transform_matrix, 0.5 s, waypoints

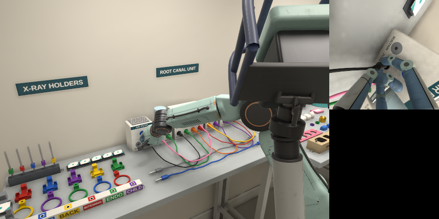R 648 229 42, 71 -4 -70, 70 -2 71, 21, tips 0 28 102, 12 -6 141, -13 -6 142. Base. Camera -198 583 553, 83 -44 -36, -47 -88 -2
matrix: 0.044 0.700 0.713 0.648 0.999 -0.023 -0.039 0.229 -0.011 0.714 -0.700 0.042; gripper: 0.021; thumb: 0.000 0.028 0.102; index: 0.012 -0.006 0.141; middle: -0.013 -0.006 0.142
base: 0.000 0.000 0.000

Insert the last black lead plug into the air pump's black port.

matrix: 0.044 0.699 0.714 0.648 0.999 -0.022 -0.040 0.229 -0.012 0.715 -0.699 0.040; gripper: 0.031; thumb: 0.000 0.029 0.102; index: 0.021 0.000 0.141; middle: -0.022 0.001 0.141
base: -0.001 -0.001 0.000
